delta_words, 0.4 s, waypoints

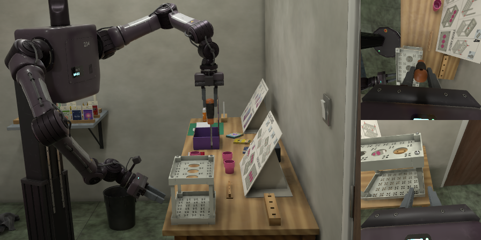R -104 685 1657, 85 53 -6, -7 0 -100, 36. L 96 391 1873, -1 100 0, 100 1 -6, 31. Base. Camera 787, -1 23 97, 100 5 0

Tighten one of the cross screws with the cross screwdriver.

R right 22 down 5 near 2 ccw 1 L right 1 close 31 B500500500
